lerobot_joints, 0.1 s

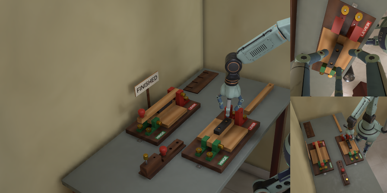R joints 8 -9 127 0 49 -145, 314 -48 167, 5 -4 -100, -74 67 -6, 60, tips 0 -38 147, 33 19 147, -33 19 146. Torso joints 181. Base. Camera 517 1391 1150, 11 -85 -52, -99 -7 -9
{"j1.pos": 7.5, "j2.pos": -9.5, "j3.pos": 126.6, "j4.pos": -0.4, "j5.pos": 49.0, "j6.pos": -144.8, "grip.pos": 42, "thumb_x.pos": 0.0, "thumb_y.pos": -38.0, "thumb_z.pos": 146.5, "index_x.pos": 32.6, "index_y.pos": 18.9, "index_z.pos": 146.5, "middle_x.pos": -32.8, "middle_y.pos": 19.4, "middle_z.pos": 146.4, "t1.pos": 181.0, "forward.pos": 0.0, "left.pos": 0.0, "turn_left.pos": 0.0}

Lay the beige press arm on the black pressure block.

{"j1.pos": 16.1, "j2.pos": -11.3, "j3.pos": 129.0, "j4.pos": 1.1, "j5.pos": 49.8, "j6.pos": -136.7, "grip.pos": 42, "thumb_x.pos": 0.0, "thumb_y.pos": -37.8, "thumb_z.pos": 146.5, "index_x.pos": 32.5, "index_y.pos": 19.0, "index_z.pos": 146.6, "middle_x.pos": -33.0, "middle_y.pos": 19.4, "middle_z.pos": 146.3, "t1.pos": 181.0, "forward.pos": 0.0, "left.pos": 0.0, "turn_left.pos": 0.0}
